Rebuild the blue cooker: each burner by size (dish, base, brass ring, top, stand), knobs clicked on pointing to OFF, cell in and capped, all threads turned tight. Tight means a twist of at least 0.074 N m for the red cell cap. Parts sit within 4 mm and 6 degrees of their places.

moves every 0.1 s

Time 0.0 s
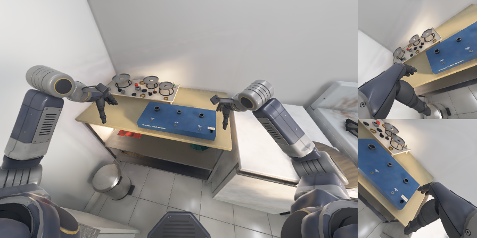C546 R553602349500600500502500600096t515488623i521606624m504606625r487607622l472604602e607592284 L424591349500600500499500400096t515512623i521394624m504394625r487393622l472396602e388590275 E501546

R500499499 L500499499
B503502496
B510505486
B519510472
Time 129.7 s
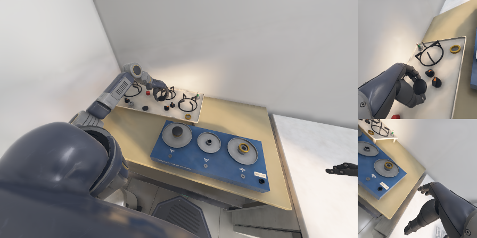C550 R618597263500600500514500599096t515488623i521606624m504606625r487607622l472604602e608603188 L477619392502600502416503446040t515482624i524427625m506427625r490460560l479461554e414590316 E528550

L537484471500505500500e502495505
L540493468500505500500r499499498l500499498e505501504
L540498467500506499500e507502505
L540499467500506499500
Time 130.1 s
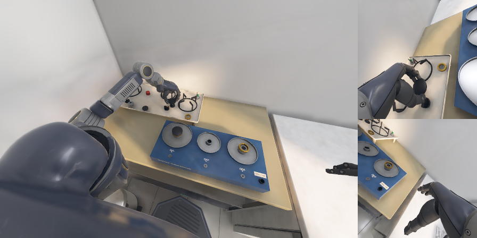C550 R618597263500600500514500599096t515488623i521606624m504606625r487607622l472604602e608603188 L494614379502600502412503453040t515482624i524427625m506427625r490459557l479460552e415589318 E528550

L540500467500506500500
L540500467499506500500r500498499l500499499
L540500467499506500500e516500512
L540499468500506500500e518498513
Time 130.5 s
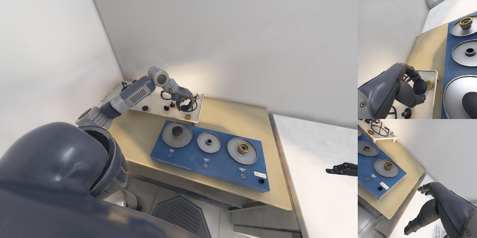C550 R618596263500600500514500599096t515488623i521606624m504606625r487607622l472604602e608603188 L510615366502600501408503460040t515482624i524427625m506427625r490458556l478459551e421590322 E528550

L540499468500506499500e521498514
L540500467500506499500e523499514
L540499467500506500500e527498515
L540499468500506500500e530497515
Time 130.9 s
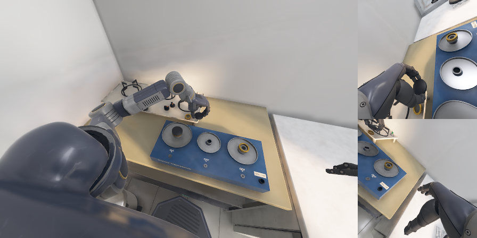C550 R618597263500600500514500599096t515488623i521606624m504606625r487607622l472604602e607603188 L530615350502600501405503470040t515482624i524427625m506427625r490457556l478459551e432589328 E528550

L540499468500506499500e532497514
L540499467500506499500e534496513
L539499468500505500500
L539500468500505500500
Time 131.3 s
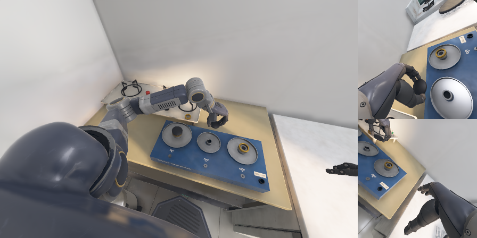C550 R618596263500600500514500599096t515488623i521606624m504606625r487607622l472604602e607603188 L548615336502600500402502478040t515482624i524427625m506427625r490457556l478459551e447587334 E528550

L540500468500506499500
L539499468501506499500e541494505
L538499468500506500500e541492503
L536501470500505500500e540495499
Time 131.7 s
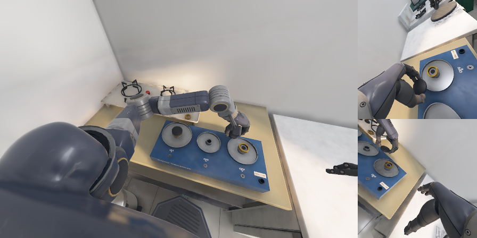C550 R618596263500600500514500599096t515488623i521606624m504606625r487607622l472604602e607603188 L566615322502600500401502488040t515482624i524427625m506427625r490457556l478459551e465585336 E528550

L531503475500504499500e533497497
L523505480500504499500
L513506488
L505506494
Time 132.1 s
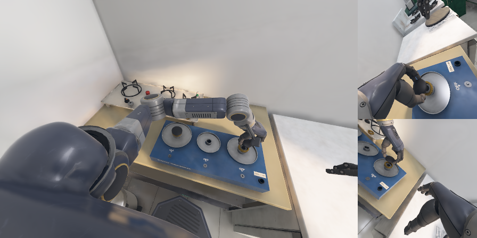C550 R618597263500600500514500599096t515488623i521606624m504606625r487607622l472604602e607603188 L577617314502600500400502493040t515482624i524427625m506427625r490457556l478459551e476584335 E528550

L500504498
L499501499
hold
hold
hold
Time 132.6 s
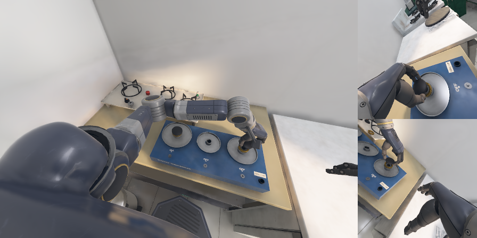C550 R618597263500600500514500599096t515488623i521606624m504606625r487607622l472604602e607603188 L578618313503600500400503493040t515482624i524427625m506427625r490457556l478459551e477585335 E528550

hold
hold
L497499500
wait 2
L498499500
hold
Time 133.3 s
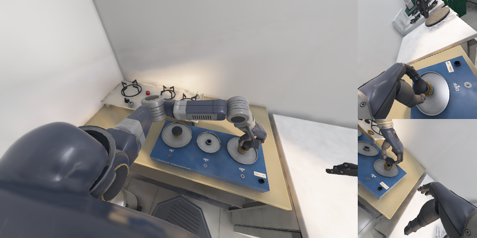C550 R618597263500600500514500599096t515488623i521606624m504606625r487607622l472604602e607603188 L577618313503600500400503493040t515482624i524427625m506427625r490457556l478459551e476585335 E528550

L499500500
L499502499
L499506499
L499509500
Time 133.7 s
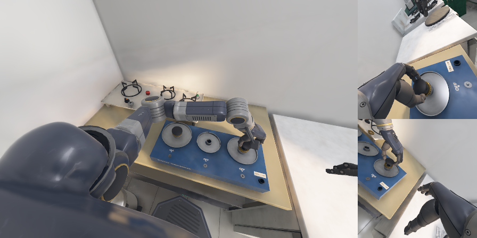C550 R618597263500600500514500599096t515488623i521606624m504606625r487607622l472604602e607603188 L577620313503600500400503493040t515482624i524427625m506427625r490457556l478459551e476586334 E528550

L499512500
L499511500
L499509500
L499506499
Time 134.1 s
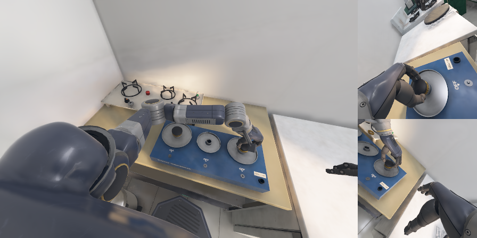C550 R618597263500600500514500599096t515488623i521606624m504606625r487607622l472604602e607603188 L578625314503600500400503493040t515482624i524427625m506427625r490457556l478459551e476589333 E528550

L498504499
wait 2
Lt501485497i499507499m500507498
Lt500495500i500502500m500503500
L498500500t500501500i500499500m500499500
L498499500t500502500i500498500m500498500
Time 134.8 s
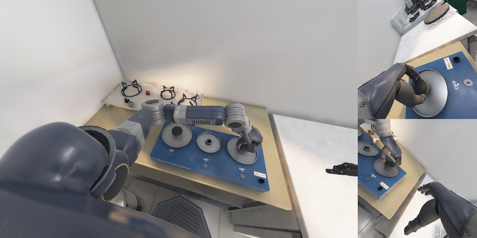C550 R618597263500600500514500599096t515488623i521606624m504606625r487607622l472604602e607603188 L578626314503600500400503493042t514483625i524426625m506426626r490457556l478459551e476589333 E528550

Lt500503500i500497500m500497500
L499497499t500504500i500496500m500496500
L499490499t500504500i500495500m500495500r500500503l500500503
L496483501t500499500i500499500m500499500r500501504l500501503e500490504
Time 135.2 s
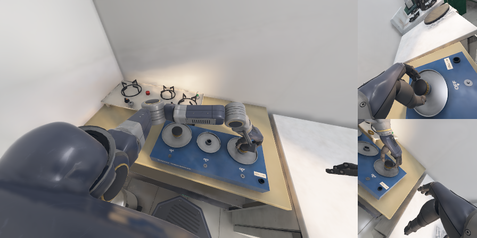C550 R618597263500600500514500599096t515488623i521606624m504606625r487607622l472604602e607603188 L578624313503600500400503493050t514487625i524422625m506422626r490457557l478459551e476588333 E528550

L483479508r500502507l501502506e487489507
L468480515500498500500r500501504l500501504e472494507
L457487521500497500500t500498500r500499504l500500503e460501504
L451495524500497500500r500500502l500500502e453505500
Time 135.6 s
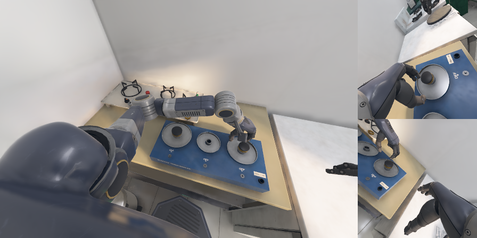C550 R618597263500600500514500599096t515488623i521606624m504606625r487607622l472604602e607603188 L568617318503600501400503491048t515485625i524422625m506422626r490459562l478460556e464586336 E528550

L450498525500497500500r500500502e450506496
L450499525500497500500l501500502e451506492
L451500524500497501500r500501501e452505489
L451501524500497501500r500501501l501500501
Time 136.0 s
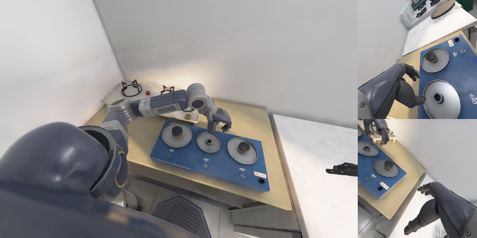C550 R618596263500600500514500599096t515488623i521606624m504606625r487607622l472604602e607603188 L544616331503600501401503485047t515484625i524422625m506422626r490459565l479460559e442589333 E528550

L451500525500497500500r500501501
L450500525500497500500
L450500524500497501500e462502478
L451499525500497501500e466500478
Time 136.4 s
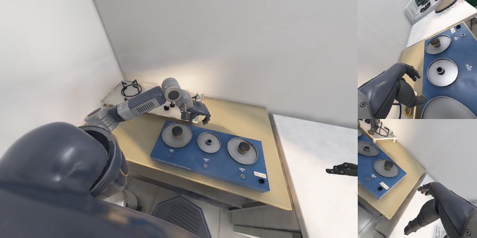C550 R618596263500600500514500599096t515488623i521606624m504606625r487607622l472604602e608603188 L523616342503600501402503481047t515484625i524422625m506422626r490460566l479461559e424592323 E528550

L451499525499497500500e470501477
L451500525499497500500e473502476
L451500524500497500500e478501478
L451500524500497501500e481500480
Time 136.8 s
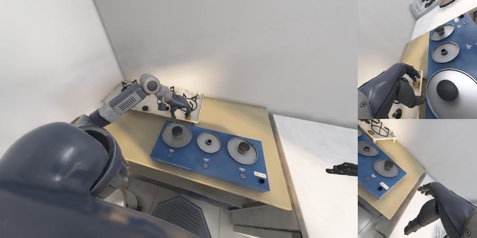C550 R618596263500600500514500599096t515488623i521606624m504606625r487607622l472604602e608603188 L504616352504600501403504477047t515484625i524422625m506422626r490460566l479461559e412593312 E528550

L451500525500497501500e485499483
L451500525500497500500e487498485
L451500525500496500500e489497487
L451500524500496501500e491496491
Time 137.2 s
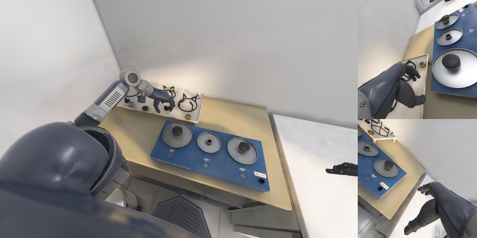C550 R618597263500600500514500599096t515488623i521606624m504606625r487607622l472604602e608603188 L480617365504600501404504471047t515484625i524422625m506422626r490460566l479461559e406592305 E528550

L451499524501497501500e493495494
L452499524500497500500e494493497
L451499525500497500500e495491500
L451500525500497500500e497490503
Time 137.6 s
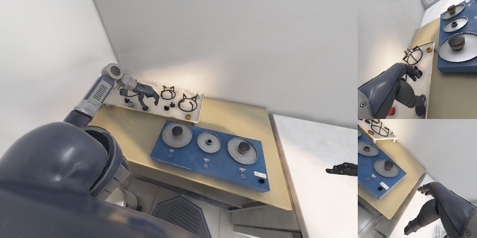C550 R618596263500600500514500599096t515488623i521606624m504606625r487607622l472604602e608603188 L458616376504600501406504467047t515484625i524422625m506422626r490460566l479461559e403589303 E528550

L452499524500497501500e498488506
L452500524501497501500e499487507
L453501524501497500500e502487511
L454502523500497500500e505486515
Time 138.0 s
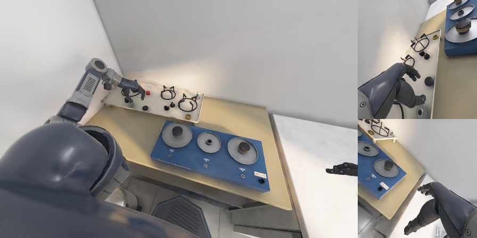C550 R618596263500600500514500599096t515488623i521606624m504606625r487607622l472604602e608603188 L437617388504600502407504463047t515484625i524422625m506422626r490460566l479461559e403584306 E528550

L461507519500497501500e506489514
L471511514e506492511
L484512507
L493510502500499500500
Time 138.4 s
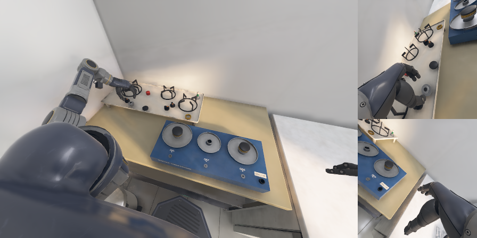C550 R618596263500600500514500599096t515488623i521606624m504606625r487607622l472604602e608603187 L424621394503600501408504460047t515484625i524422625m506422626r490460566l479461559e405580311 E528550

L498506499
L500501499
hold
hold
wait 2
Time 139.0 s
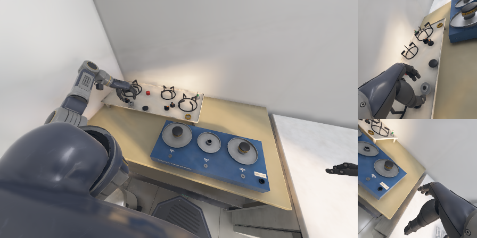C550 R618596263500600500514500599096t515488623i521606624m504606625r487607622l472604602e608603188 L424623395503600501409504460047t515484625i524422625m506422626r490460566l479461559e406581312 E528550

hold
L501499498
L502499498
L501500498
hold
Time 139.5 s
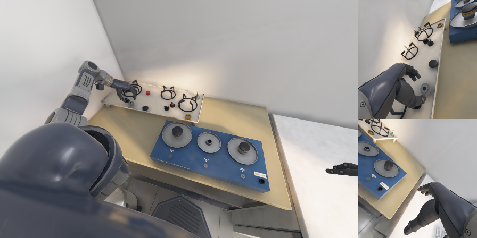C550 R618596263500600500514500599096t515488623i521606624m504606625r487607622l472604602e608603188 L424623394503600501409504459047t515484625i524422625m506422626r490460566l479461559e405581311 E528550

hold
L500504498
L500509498
L500515498
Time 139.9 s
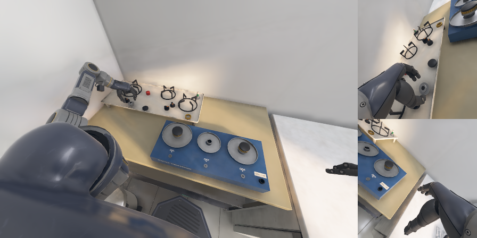C550 R618596263500600500514500599096t515488623i521606624m504606625r487607622l472604602e608603188 L424624394503600501409504460047t515484625i524422625m506422626r490460566l479461559e406583311 E528550

L500518498t500496500i500504500m500505500
L500514498t500495500i500505500
L500507498t500495500i500505500m500506500
L500503499t500495500i500505500m500506500
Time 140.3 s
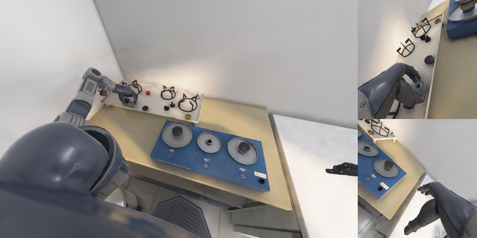C550 R618596263500600500514500599096t515488623i521606624m504606625r487607622l472604602e608603188 L424631394503600501409504460038t515480625i524427625m506427626r490460566l479461559e407586310 E528550

L500501499t500495500i500505500m500506500
Lt500495500i500505500m500506500
Lt500500499i500505500m500500499
Lt501495499i499501500m500503499
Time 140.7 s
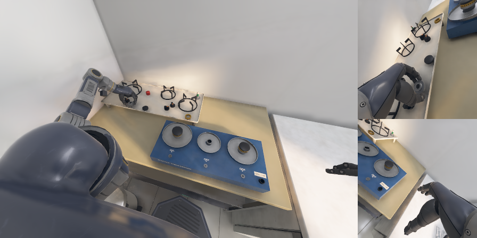C550 R618597263500600500514500599096t515488623i521606624m504606625r487607622l472604602e608603188 L424632394503600501409504459033t515479625i524432626m506431626r490460566l479461559e407586311 E528550

Lt501487497i499504499m500506498r500500498l500500498
L500498499t501484497i499504499m500507498r500500497
L500492499i499506499l500500497
L501483498i499506498m500508497r500500497
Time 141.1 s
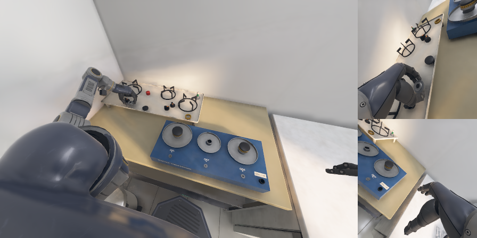C550 R618596263500600500514500599096t515488623i521606624m504606625r487607622l472604602e608603188 L424630394503600501409504459031t515477624i524431626m506431626r490460563l479460557e407585310 E528550

L506472495t501485497i499507498r500500497l501499498e493491495
L514465490l501499498e490490492
L527471483r500500497l500499498
L538481476t501484496l500500498
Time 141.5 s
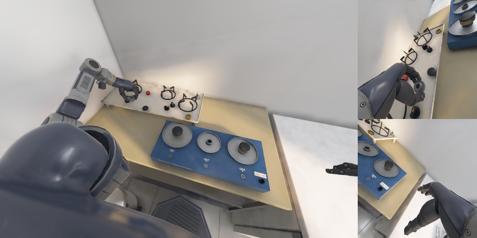C550 R618596263500600500514500599096t515488623i521606624m504606625r487607622l472604602e608603188 L433617389503600501409504459031t515477624i524432625m506431625r490460560l479459554e403583307 E528550

L543491473500500500500t501483496i499507498m500509497r500499497l500500498
L544497473t501481495i499508498m500510497l500499498e496512485
L545499473t501480495l500499498e497510488
L545499472r499499499e500511491
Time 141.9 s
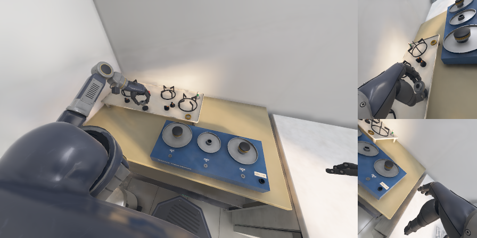C550 R618596263500600500514500599096t515488623i521606624m504606625r487607622l472604602e608603188 L452616377503600502409503459030t515477624i524432625m506431626r490459557l478459552e401588300 E528550

L545499472e502511494
L545500473e503509497
L544500473r500499499e504507500
L544499472e505506503
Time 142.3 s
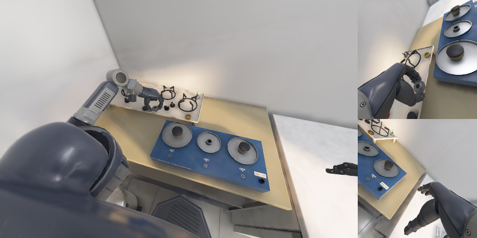C550 R618596263500600500514500599096t515488623i521606624m504606625r487607622l472604602e608603188 L472616365503600502409503459030t515477624i524432625m506431626r490458556l478459551e402592299 E528550

L544499472e507505506
L544499473e509504510
L544500473e511503514
L544500472e512502517
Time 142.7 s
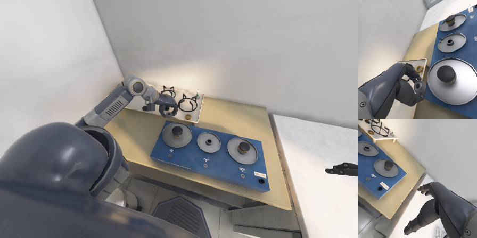C550 R618597263500600500514500599096t515488623i521606624m504606625r487607622l472604602e608603188 L492616353503600501409503460030t515477624i524432625m506431626r490458556l478459551e405594303 E528550

L544499473e515500520
L544499473e519500523
L544500473e523500526
L544500472e528499528
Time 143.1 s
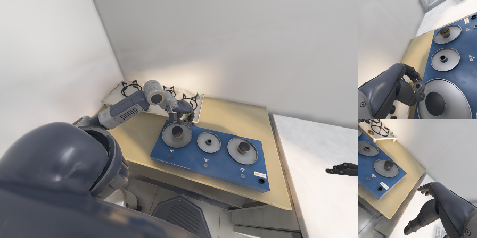C550 R618597263500600500514500599096t515488623i521606624m504606625r487607622l472604602e608603188 L509616343503600501409503460030t515477624i524432625m506431626r490458556l478459551e414594313 E528550

L544499472e533499529
L544500473e537498528
L542501474
L540503475
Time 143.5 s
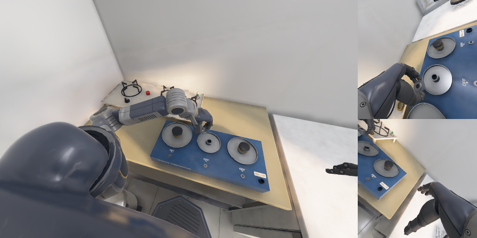C550 R618597263500600500514500599096t515488623i521606624m504606625r487607622l472604602e607603188 L531617330503600501409503460030t515477624i524432625m506431626r490458556l478459551e429593325 E528550

L533508479
L524511484
L512511491
L503510496
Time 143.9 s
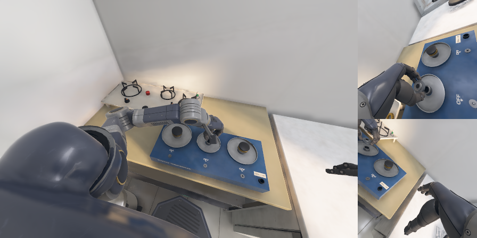C550 R618597263500600500514500599096t515488623i521606624m504606625r487607622l472604602e607603188 L540621324503600501409503460030t515477624i524432625m506431626r490458556l478459551e441596329 E528550

L499506499
hold
hold
hold
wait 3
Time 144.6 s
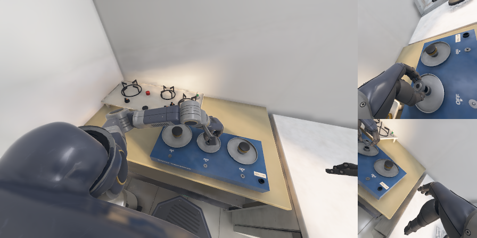C550 R618597263500600500514500599096t515488623i521606624m504606625r487607622l472604602e607603188 L540622324503600501409503459030t515477624i524432625m506431626r490458556l478459551e441597328 E528550

L498499500e499496502
hold
hold
L499500499
hold
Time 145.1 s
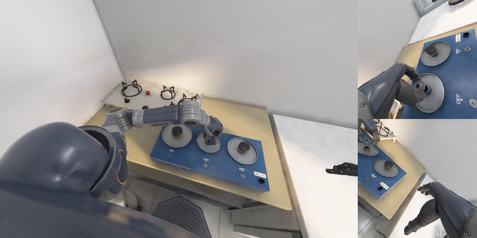C550 R618597263500600500514500599096t515488623i521606624m504606625r487607622l472604602e607603188 L540622324503600501409503459030t515477624i524432625m506431626r490458556l478459551e440596328 E528550

hold
L499503499
L499507499
L499510499
